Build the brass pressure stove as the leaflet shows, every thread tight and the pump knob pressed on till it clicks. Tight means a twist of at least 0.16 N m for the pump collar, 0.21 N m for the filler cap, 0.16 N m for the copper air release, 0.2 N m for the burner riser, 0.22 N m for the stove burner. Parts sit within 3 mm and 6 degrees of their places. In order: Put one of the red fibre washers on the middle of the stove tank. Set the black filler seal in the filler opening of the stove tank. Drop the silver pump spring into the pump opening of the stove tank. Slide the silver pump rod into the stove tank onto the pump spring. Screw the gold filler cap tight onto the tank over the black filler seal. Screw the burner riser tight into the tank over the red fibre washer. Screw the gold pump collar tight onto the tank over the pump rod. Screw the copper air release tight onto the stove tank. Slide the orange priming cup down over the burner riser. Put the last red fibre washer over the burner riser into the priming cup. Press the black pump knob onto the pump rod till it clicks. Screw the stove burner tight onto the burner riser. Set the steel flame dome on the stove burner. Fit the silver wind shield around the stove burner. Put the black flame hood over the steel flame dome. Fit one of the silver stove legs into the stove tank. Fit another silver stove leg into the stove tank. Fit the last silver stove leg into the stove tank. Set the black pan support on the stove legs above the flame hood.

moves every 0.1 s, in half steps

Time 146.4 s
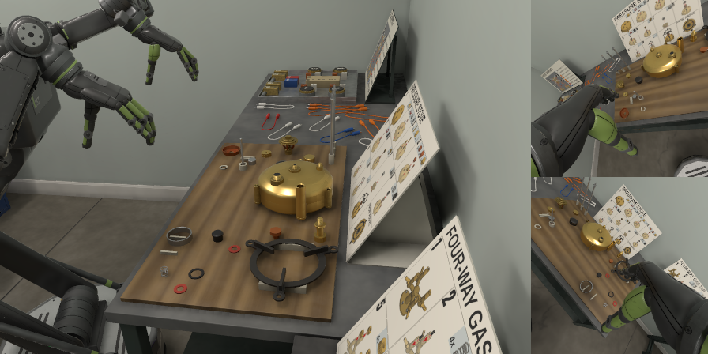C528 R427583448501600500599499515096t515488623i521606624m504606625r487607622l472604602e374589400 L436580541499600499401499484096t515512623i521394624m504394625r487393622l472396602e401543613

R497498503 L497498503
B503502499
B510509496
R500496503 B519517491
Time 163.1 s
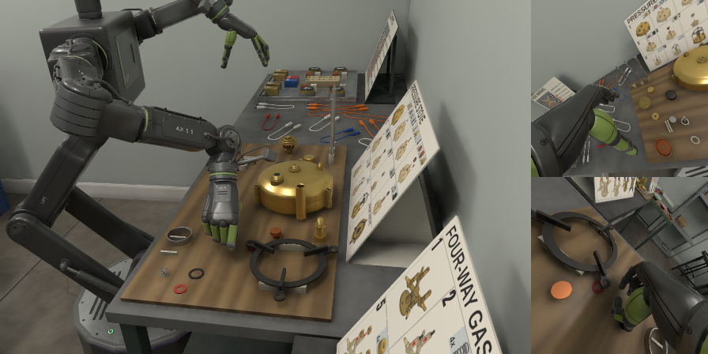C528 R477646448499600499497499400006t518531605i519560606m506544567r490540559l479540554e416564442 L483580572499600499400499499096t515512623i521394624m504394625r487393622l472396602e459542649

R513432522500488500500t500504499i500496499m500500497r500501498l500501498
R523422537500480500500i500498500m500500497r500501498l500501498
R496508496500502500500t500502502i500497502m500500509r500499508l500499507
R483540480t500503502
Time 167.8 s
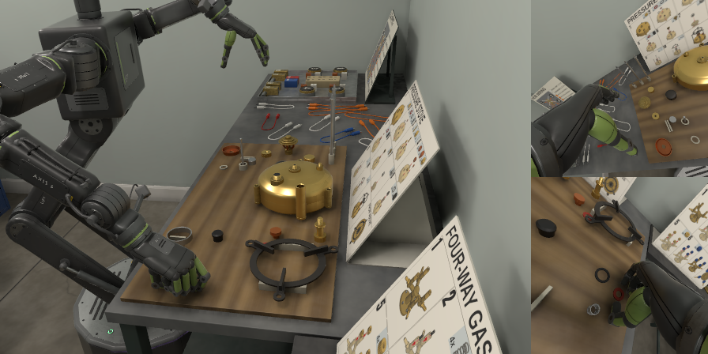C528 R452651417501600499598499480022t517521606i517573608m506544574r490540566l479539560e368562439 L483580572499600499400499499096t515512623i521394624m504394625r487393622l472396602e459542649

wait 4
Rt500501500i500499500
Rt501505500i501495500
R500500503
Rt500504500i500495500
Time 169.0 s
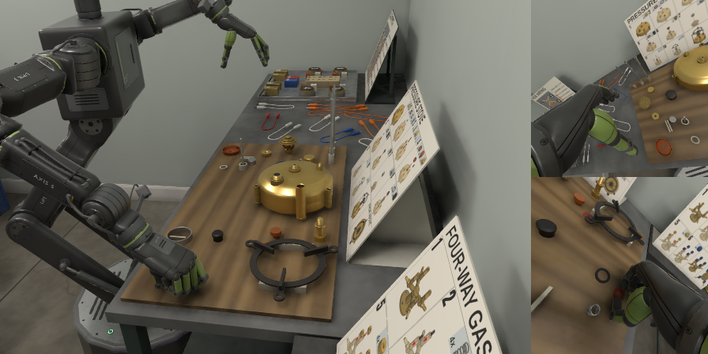C528 R452652417501600499598499480012t517527606i518564607m506544574r490540566l479539560e368562439 L483580572499600499400499499096t515512623i521394624m504394625r487393622l472396602e459542649

R499500501t500503500
Rt500501499i500499499
Rt501503498i501497498m500500497r500501498l500500498
Rt501504498i501496498r500500497l501500497
Ri501494498m500500497
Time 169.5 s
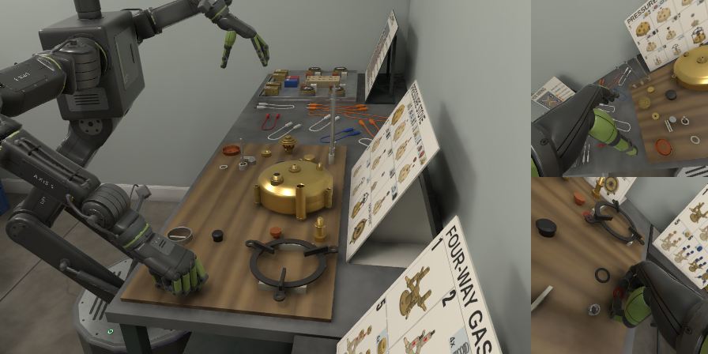C528 R452652417501600499598499480011t518528606i518564607m506544572r490540564l479539558e368562439 L483580572499600499400499499096t515512623i521394624m504394625r487393622l472396602e459542649

R499498501m500500497r500500497l501501497
R499492501m500500497r500500497
R499484501
R502470504500500500500t499504498m500500497r500500497l500500498
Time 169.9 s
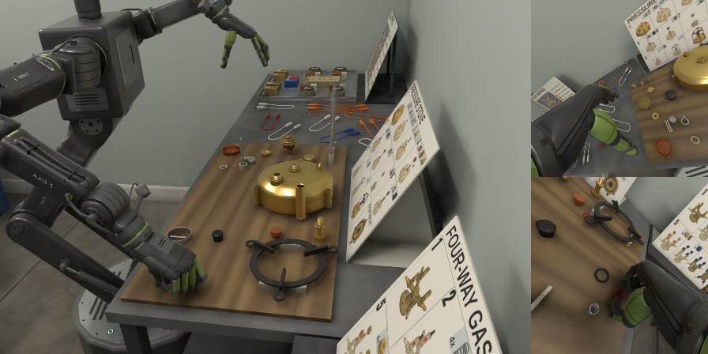C528 R452650417501600499598499479011t518528607i518564608m506544569r491540561l479540555e367562439 L483580572499600499400499499096t515512623i521394624m504394625r487393622l472396602e459542649

R505456510t499503498i501495498m500500497l500500498
R517444526t499502499i501497499m500500497r499501498
R530436545500502500500t499501499i500497499m500501499r499502500l500501499
R546440562500504500500m500500501l500501501
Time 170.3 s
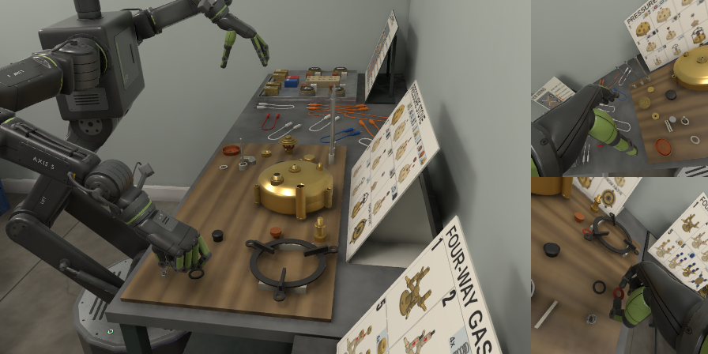C528 R455640422501600499598499479011t518528607i518564608m506544565r490541559l479540553e365560440 L483580572499600499400499499096t515512623i521394624m504394625r487393622l472396602e459542649

R554450575500506500500m500500502r500501501l500500501
R559460582500506500500
R562466584t500502498i501496498
R563472586500504500500m500500499
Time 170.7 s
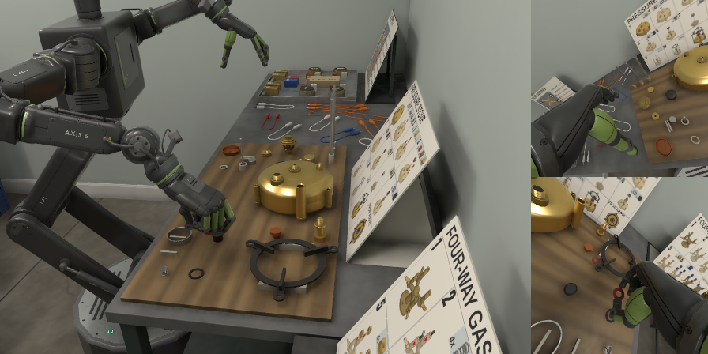C528 R468631439501600499597499475011t517528607i518564608m506544567r490542560l478540554e372560438 L483580572499600499400499499096t515512623i521394624m504394625r487393622l472396602e459542649

R563476588500506500500t500503498i501495498r500500499l500501499
R562480590500506500500m500501498r500501498l500501498
R562484590500506500500m500501498
R563484588i501494497m500501498r500501498l500500498
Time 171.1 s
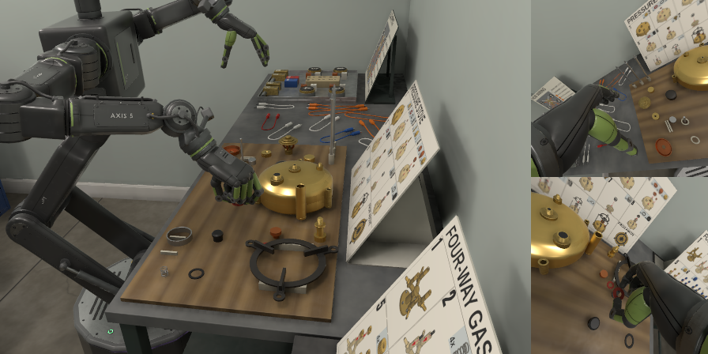C528 R481627458500600499596499471011t518528607i518564608m506545565r490542558l478541552e388563437 L483580572499600499400499499096t515512623i521394624m504394625r487393622l472396602e459542649

R563486588501504499500t499502499i500495498m500500499l501500499
R563486588501506499500t499501499i500496499m500499501r500499501l501500501e600506514
R562488587500506500500m500499502r500499502l501499502e606500525
R563488588500506500500m500499503r500499502l500499502
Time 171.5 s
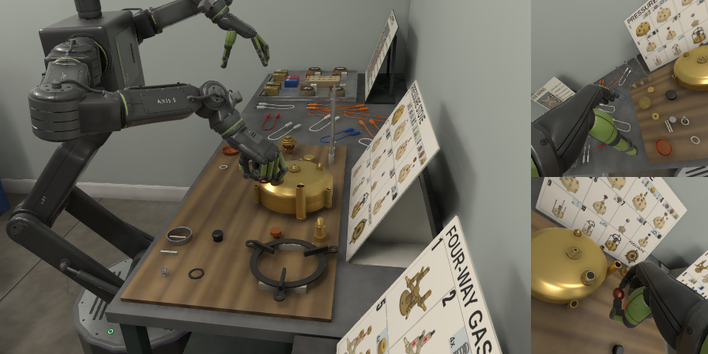C528 R494625474501600500595499468011t517528607i518564608m506544565r490542558l479541552e410565440 L483580572499600499400499499096t515512623i521394624m504394625r487393622l472396602e459542649

R562494587500506500500r500500502l500499502
R560494583499504499500
R554494578499504499500
R540498560500504500500
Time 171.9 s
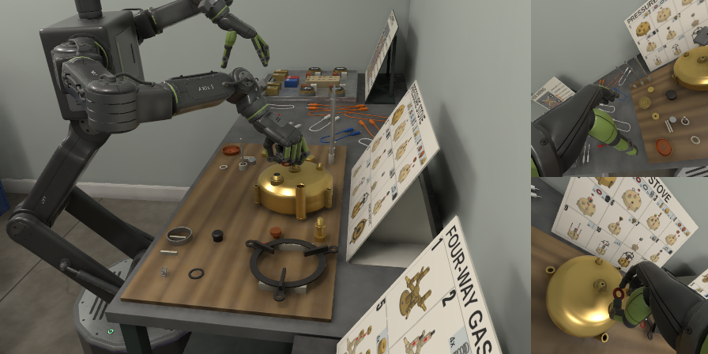C528 R509624494500600499593499464011t517528607i517564608m506544567r490542560l478540555e430566450 L483580572499600499400499499096t515512623i521394624m504394625r487393622l472396602e459542649

R526504540
R513508522
R503512508
R499510501
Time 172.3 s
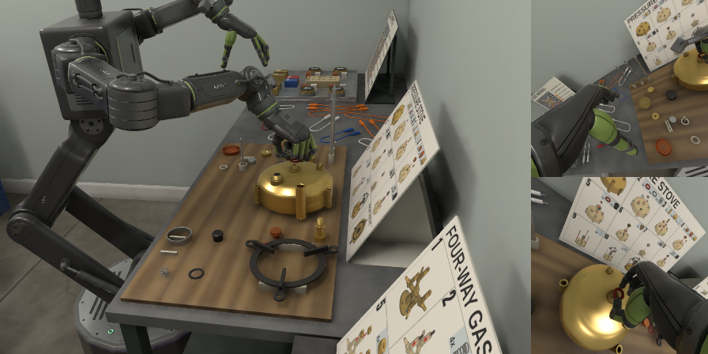C528 R513625500500600499593500463011t517528607i517564608m506544567r490542560l478540555e435568454 L483580572499600499400499500096t515512623i521394624m504394625r487393622l472396602e459542649

hold
hold
hold
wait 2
R497500503
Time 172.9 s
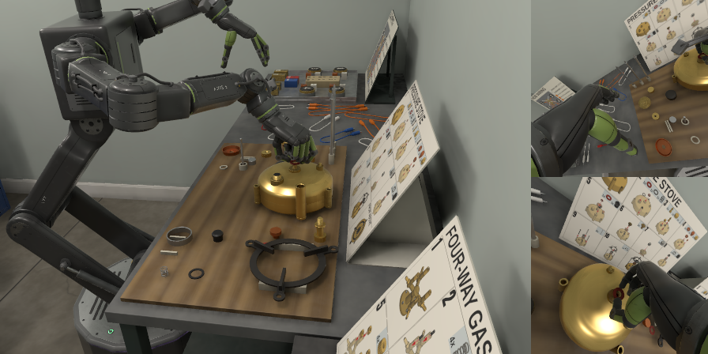C528 R513627499500600499593500463011t517528607i517564608m506544567r490542560l478540555e435568454 L483580572499600499400499499096t515512623i521394624m504394625r487393622l472396602e459542649

R497504503
R497506503
R496506502
R497508503
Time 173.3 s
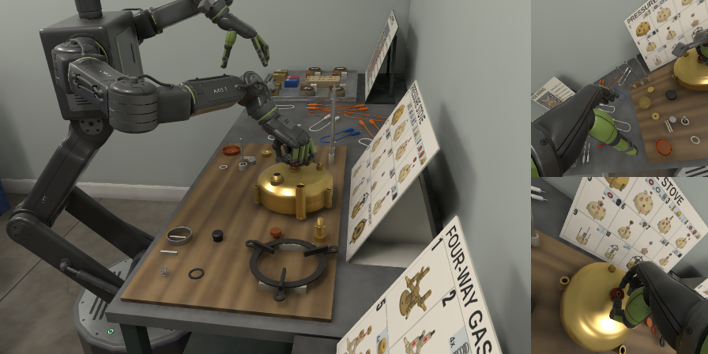C528 R512629500500600499593500463011t517528607i517564608m506544567r490542560l478540555e435569454 L483580572499600499400499499096t515512623i521394624m504394625r487393622l472396602e459542649

R499508501
R499506501
R499506501
R497504503
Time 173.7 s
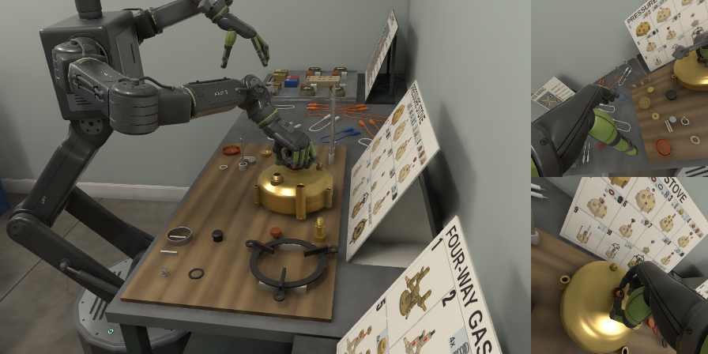C528 R512630500500600499593499463011t517528607i518564608m506544567r490542560l478540555e435569454 L483580572499600499400499499096t515512623i521394624m504394625r487393622l472396602e459542649

hold
hold
Ri501496498
Rt500501499i501498499
Rt500499500i500501500
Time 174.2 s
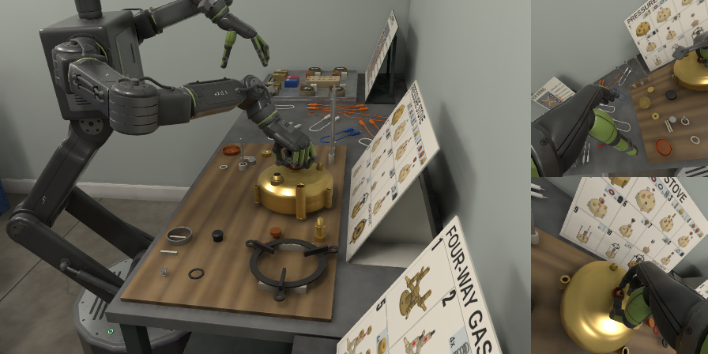C528 R512630500500600499593499463011t517528607i518564608m506544567r490542560l478540555e435570454 L483580572499600499400499499096t515512623i521394624m504394625r487393622l472396602e459542649

R499500501t500497500i500502500
Rt500495501i499505500
Rt499493500i498508500m500500502r500499502l500500501
Rt499494500i499506500m500500504r500498503l500500502
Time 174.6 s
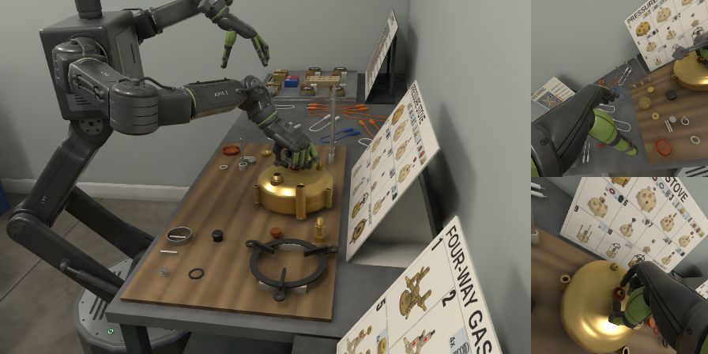C528 R512631500500600499593500463018t517523607i517569608m506544568r490542561l478540555e436570454 L483580572499600499400499499096t515512623i521394624m504394625r487393622l472396602e459542649

Rt500498500m500500505r500498503
Rt500501500m500500504r500499503l500500502
R496486502m500500503
R496470499i500499500r500500502l500500502e498480496
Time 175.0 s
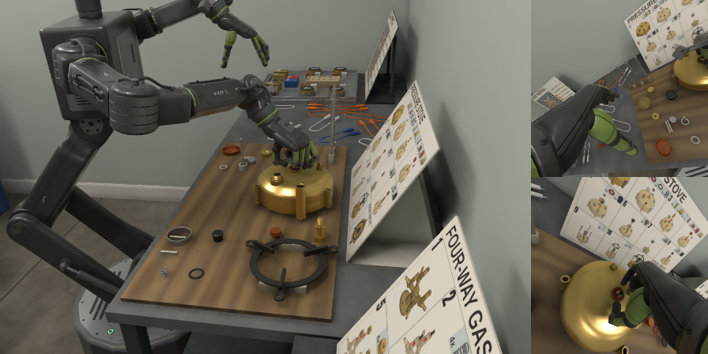C528 R512630500500600499593500463021t517521607i517572608m506543573r490540565l478540557e435569454 L483580572499600499400499499096t515512623i521394624m504394625r487393622l472396602e459542649

R483464483500504500500e485478487
R463472457500510500500
R447480434500514500500l501499501
R437492420500518500500
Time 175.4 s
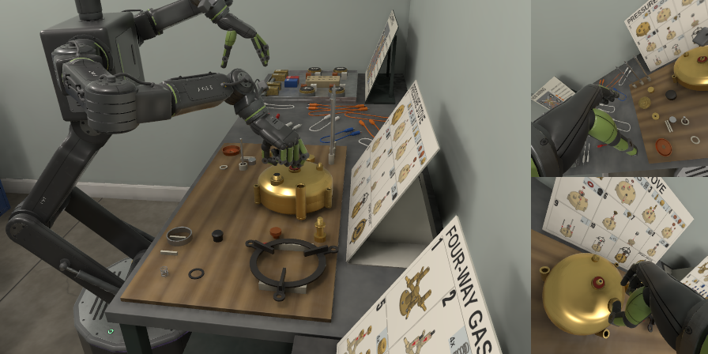C528 R504624489500600499590499456021t517522607i517571608m506543574r490540566l479539559e427566448 L483580572499600499400499500096t515512623i521394624m504394625r487393622l472396602e459542648

R433494416500518500500
R430498416500518500500
R428500415499520501500
R431502415499520501500
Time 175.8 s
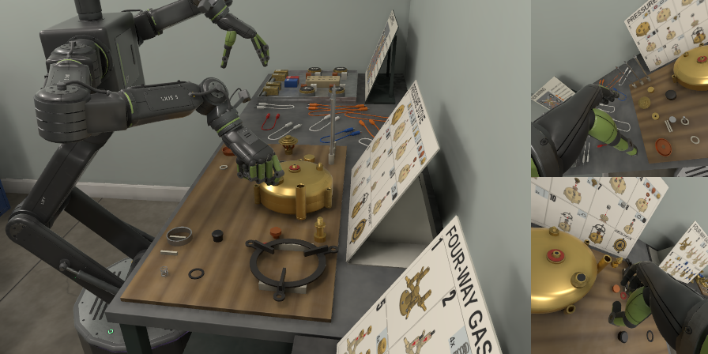C528 R490625470500600499582499443020t516522607i517571608m506543574r490540566l479539559e409566440 L483580572499600499400499500096t515512623i521394624m504394625r487393622l472396602e459543649

R431504415500518500500
R428508412500518500500
R427510414500518500500
R430514413500518500500
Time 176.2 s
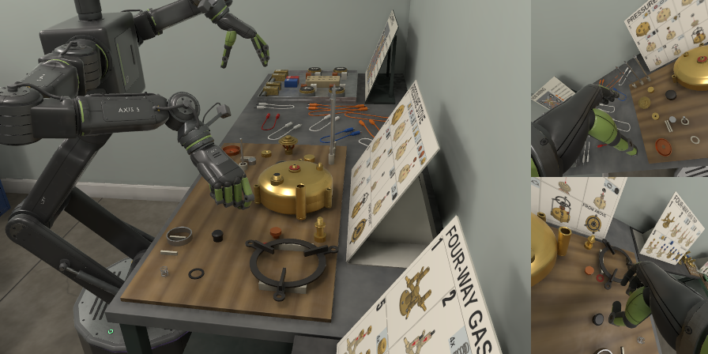C528 R475627451501600500574499433020t516522607i517571608m506543574r490540566l479539559e389564437 L483580572499600499400499500096t515512623i521394624m504394625r487393622l472396602e459543649

R433520416499518501500
R433528416499520501500
R439536424500518500500
R447546437500514500500
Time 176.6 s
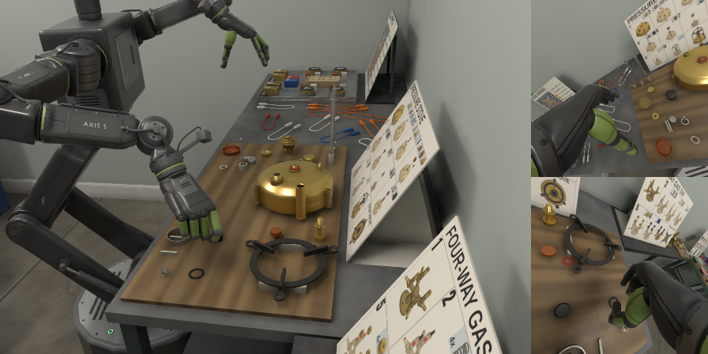C528 R463633435500600500565500424020t516522607i517571608m506543574r490540566l479539559e374562438 L483580572499600499400499500096t515512623i521394624m504394625r487393622l472396602e459543649

R462548455500510500500
R480544477
R494532492
R499522501
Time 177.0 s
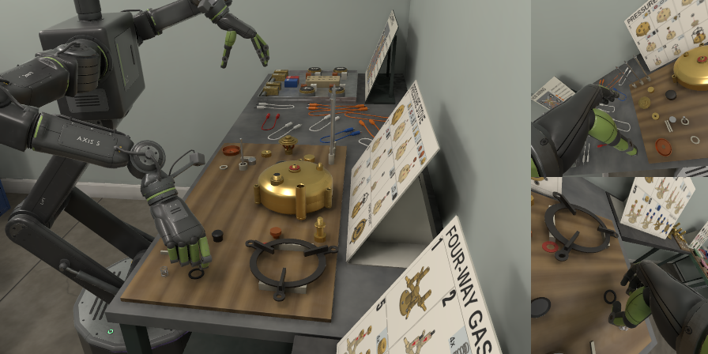C528 R458643428500600500562500422020t516522607i517571608m506543574r490540566l479539559e373561438 L483580572499600499400499499096t515512623i521394624m504394625r487393622l472396602e459543649

R499512501
R499502501
hold
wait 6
Rt500496500i500504500
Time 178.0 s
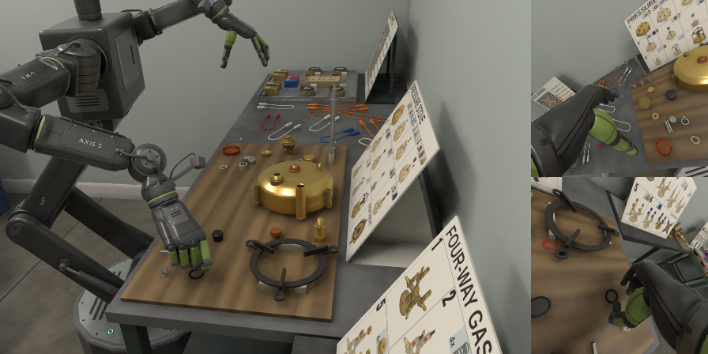C528 R458645428500600500562500422020t516522607i517571608m506543574r490540566l479539559e374561438 L483580572499600499400499499096t515512623i521394624m504394625r487393622l472396602e459543649

R500502500
R500506500
R499508501
R500508503
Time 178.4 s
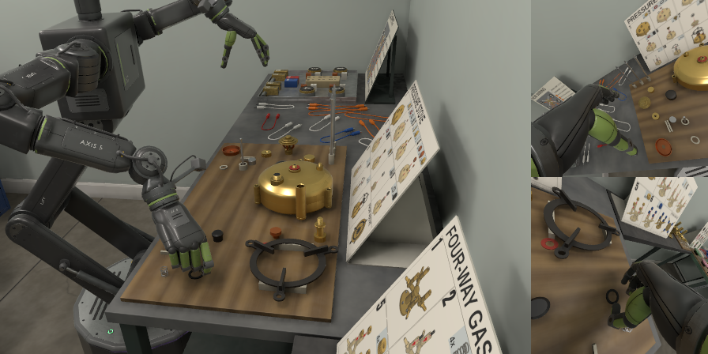C528 R458646428500600500562500422026t517518607i517575608m506543574r490540566l479539559e375561438 L483580572499600499400499499096t515512623i521394624m504394625r487393622l472396602e459543649

R499508501
R499508501
R499508501
R499506501
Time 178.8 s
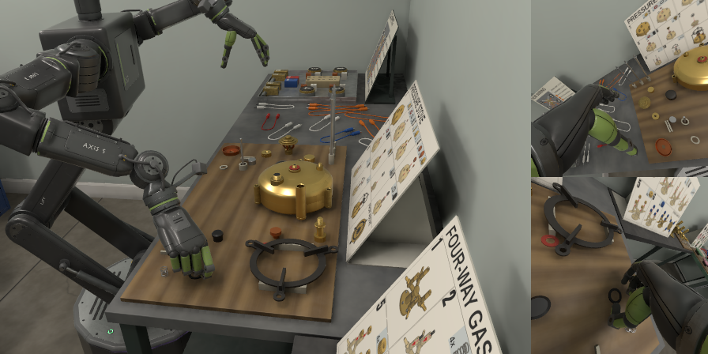C528 R458648428500600500562500422026t517518607i517575608m506543574r490540566l479539559e376562438 L483580572499600499400499499096t515512623i521394624m504394625r487393622l472396602e459543649

R499508501
R499508501
R499508501
R499508501
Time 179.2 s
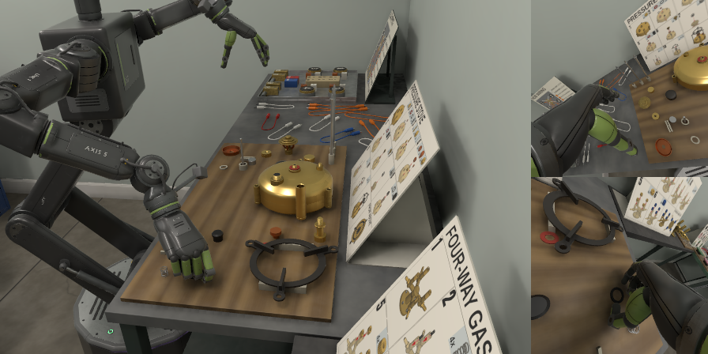C528 R458651428500600500562500422026t517518607i517575608m506543574r490540566l479539559e377562437 L483580572499600499400499499096t515512623i521394624m504394625r487393622l472396602e459543649

R499508501
R499506501
R499496501i499501501
hold
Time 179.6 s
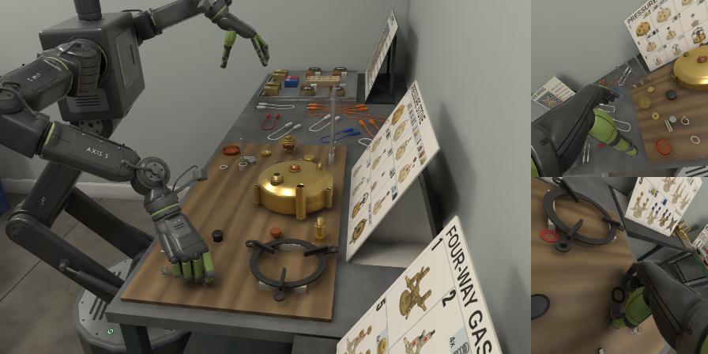C528 R459652428500600499562499422026t516518606i517575607m506543574r490540566l479539559e378562437 L483580572499600499400499499096t515512623i521394624m504394625r487393622l472396602e459543649

R499498501
hold
hold
hold
Rt500505500i500495500
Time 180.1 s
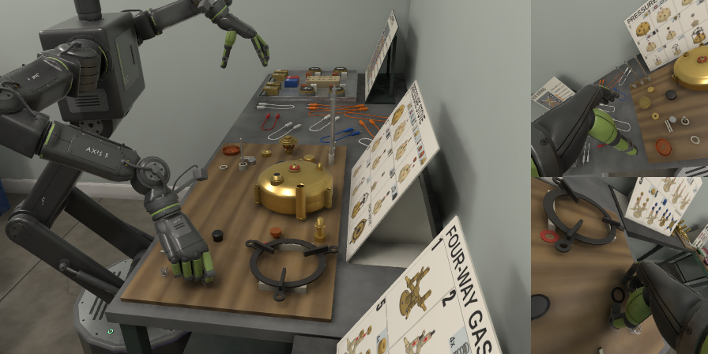C528 R459651428500600500562500422026t516518607i516575608m506543574r490540566l479539559e378562437 L483580572499600499400499499096t515512623i521394624m504394625r487393622l472396602e459543649

hold
hold
R497500503i500495500
hold
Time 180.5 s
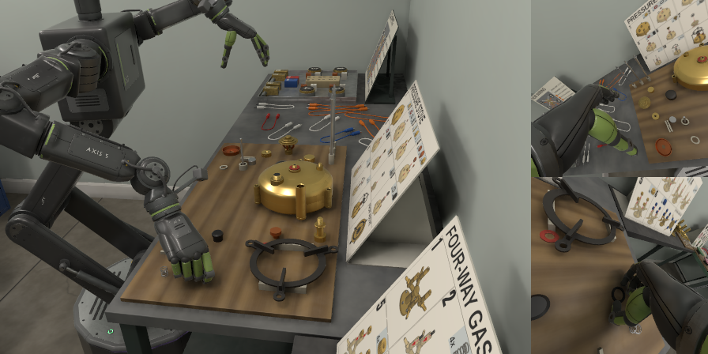C528 R459651428500600500562500422018t516523607i517569607m506543574r490540566l479539559e378562437 L483580572499600499400499499096t515512623i521394624m504394625r487393622l472396602e459543649

Rt500501500i500495500
R499498501t501503500i501495501
Rt501504500
Rt500500499i500499500
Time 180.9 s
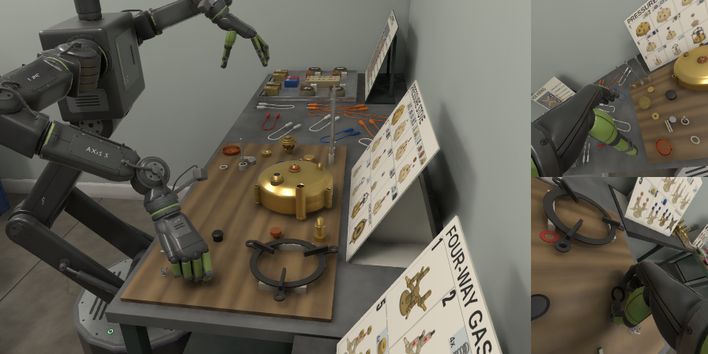C528 R458651428500600500562500422016t517524607i518566608m506543574r490540566l479539559e378562437 L483580572499600499400499499096t515512623i521394624m504394625r487393622l472396602e459543649

Rt500502498i500498498m500500499r500501499l500500499
Rt500504498i501495498m500500497r500500497l500500497
Rl501500497
R499498501m500500497r500500497
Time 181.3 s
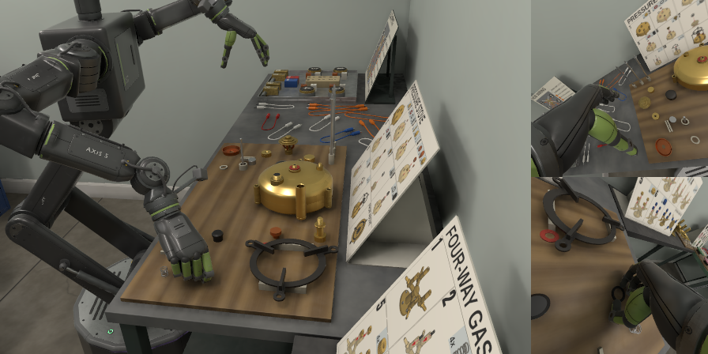C528 R458651428500600500562500422015t517525607i518567608m506544571r491540563l479539557e378562437 L483580572499600499400499499096t515512623i521394624m504394625r487393622l472396602e459543649

Rm500500497r500500497l501501498
R499500501i500495498m500500497l500500498
Rm500500497r500500497l500500498
Rm500500497r500500497l500500498
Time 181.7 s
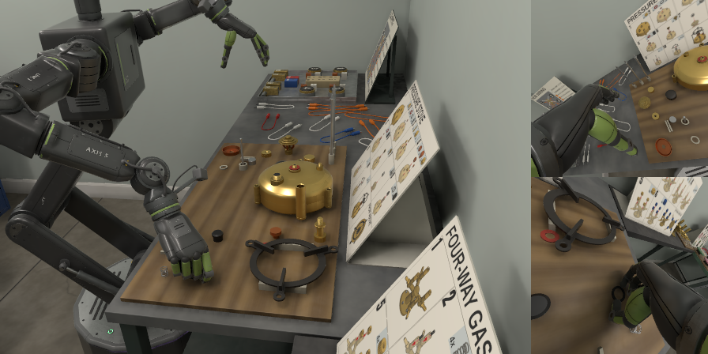C528 R458651428500600500562500422015t517525607i517567608m506544567r491540560l479539554e378562437 L483580572499600499400499499096t515512623i521394624m504394625r487393622l472396602e459543649

hold
Rm500500497r499501498l500501498
R499498501
hold
Rm500501498r500501499l500501499
hold
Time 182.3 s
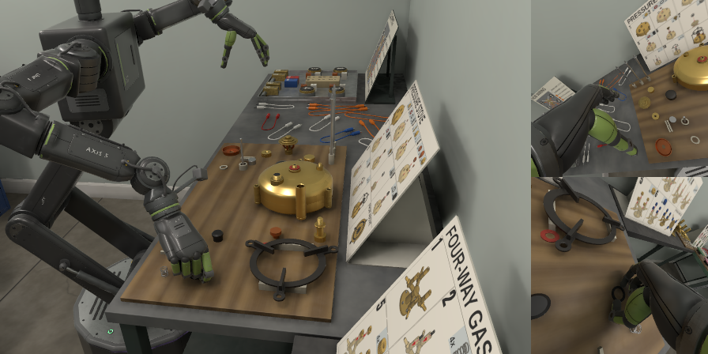C528 R458651428500600500562500422016t517525607i517567608m506544563r490541557l478541552e378562437 L483580572499600499400499500096t515512623i521394624m504394625r487393622l472396602e459543649

hold
R499488501r500502499l500501499
R499478501
R502466504
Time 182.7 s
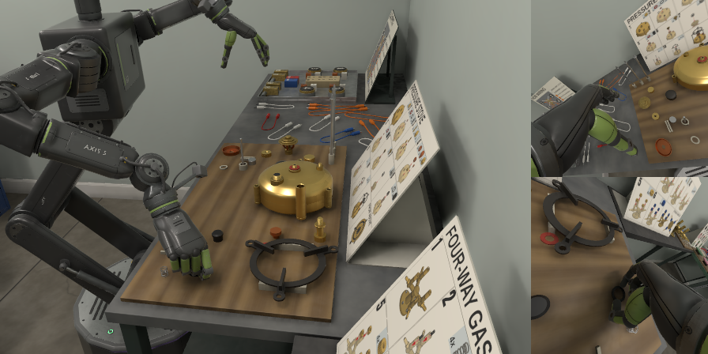C528 R458649428500600500562500421016t517525607i517567608m506545562r490543556l478542551e377562437 L483580572499600499400499499096t515512623i521394624m504394625r487393622l472396602e459543649

R506454511
R517442526
R531434544
R542438561
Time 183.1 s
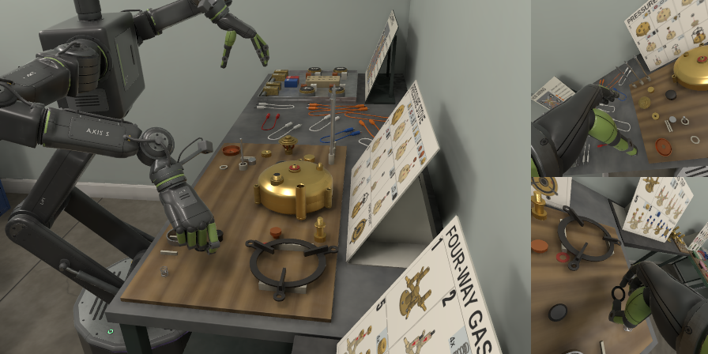C528 R463637435500600500562500421016t517525607i517567608m506545562r490543556l478542550e376561438 L483580572499600499400499499096t515512623i521394624m504394625r487393622l472396602e459543649

R550448574
R557458580
R562466584
R560472586
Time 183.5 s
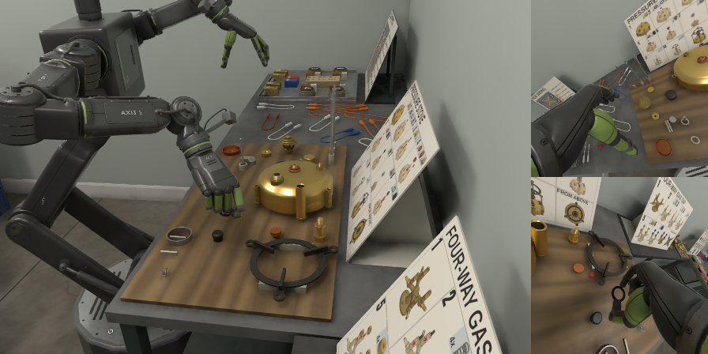C528 R474629450500600500562500422016t517525607i517567608m506545562r490543556l478542550e390564437 L483580572499600499400499499096t515512623i521394624m504394625r487393622l472396602e459543649

R559476584
R559480587
R559482587e599508524
R560486589e601506534
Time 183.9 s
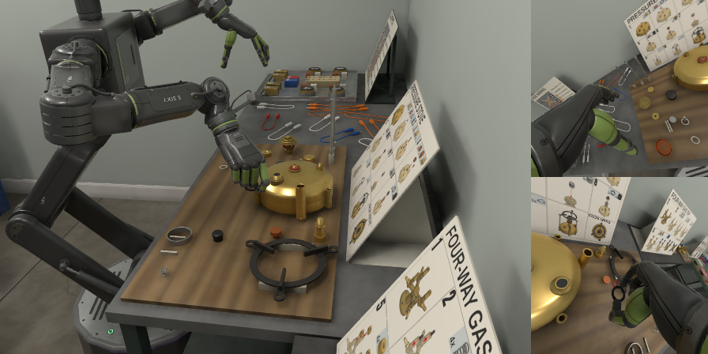C528 R487625468500600500562500421016t517525607i517567608m506545562r490543556l478542550e410567441 L483580572499600499400499499096t515512623i521394624m504394625r487393622l472396602e459543649

R560488589e600506541
R553494579
R543494565
R531496549
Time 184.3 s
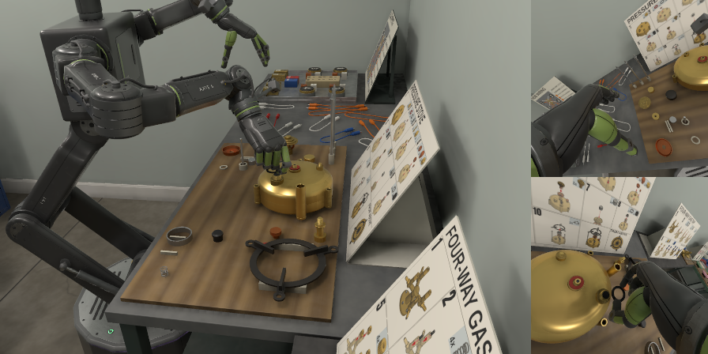C528 R500624486500600500562500422016t517525607i517567608m506545562r490543556l478542550e429569449 L483580572499600499400499499096t515512623i521394624m504394625r487393622l472396602e459542649

R519504530499500499500
R508510512
R502514504
R499508501
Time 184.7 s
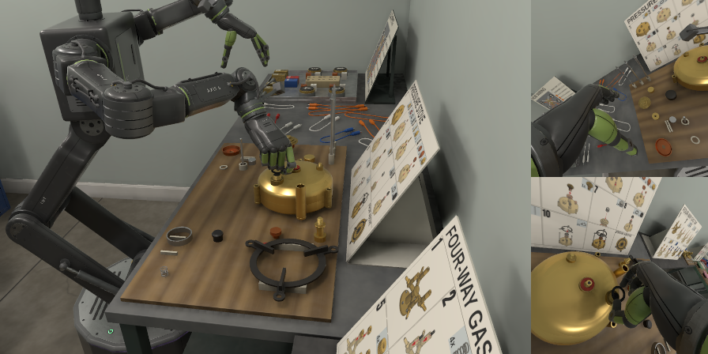C528 R502626489500600499562499421016t517525607i517567608m506545562r490543556l478542550e433570452 L483580572499600499400499499096t515512623i521394624m504394625r487393622l472396602e459542648

hold
hold
Rt498503498i501494498
hold
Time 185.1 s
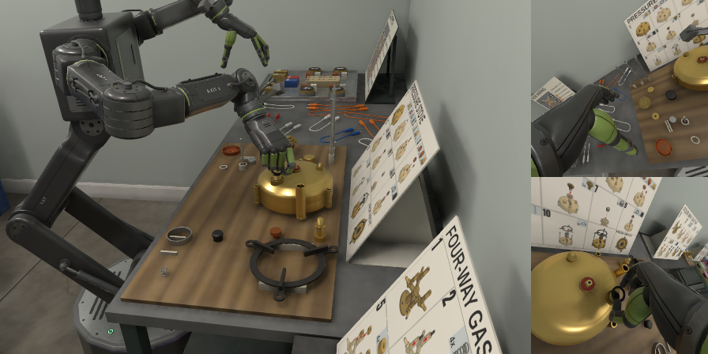C528 R502626489500600499562499421016t516525607i517567608m506545562r490543556l478542550e433571452 L483580572499600499400499500096t515512623i521394624m504394625r487393622l472396602e459542649

hold
R497500503
R495502503
R495506503t500502499i501495498
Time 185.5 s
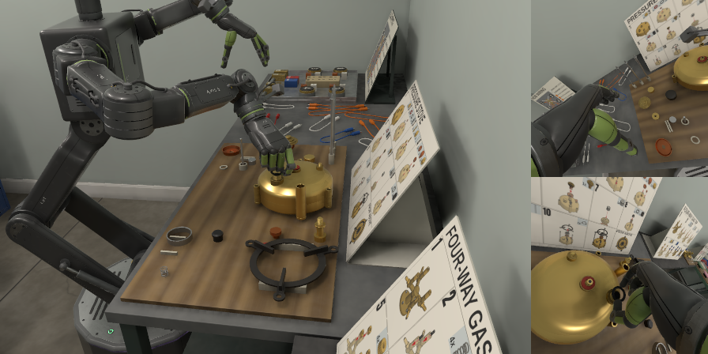C528 R501627489500600499562499421016t516525607i517567608m506545562r490543556l478542550e433571452 L483580572499600499400499499096t515512623i521394624m504394625r487393622l472396602e459542649

R496506502t500500499i501496498m500500502r500500501l501499501
R497506503m500500503r500499502l501499503
R497506503m500499504r500499503
R497508503i500497499r500499503l500499502
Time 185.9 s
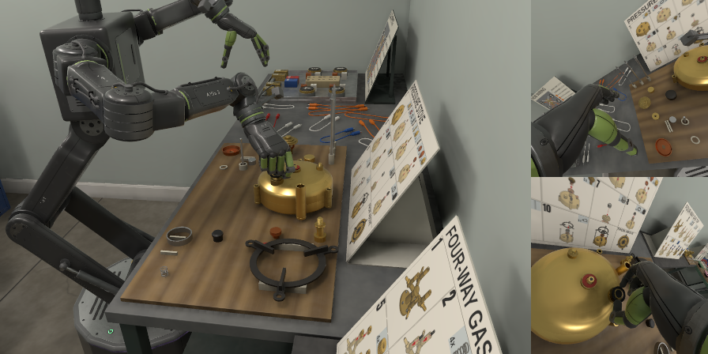C528 R501629489500600499562499421016t516524607i518566607m506544566r490542559l479541553e433572452 L483580572499600499400499499096t515512623i521394624m504394625r487393622l472396602e459542649

R499506501
R499508501
R499506501
R497504503
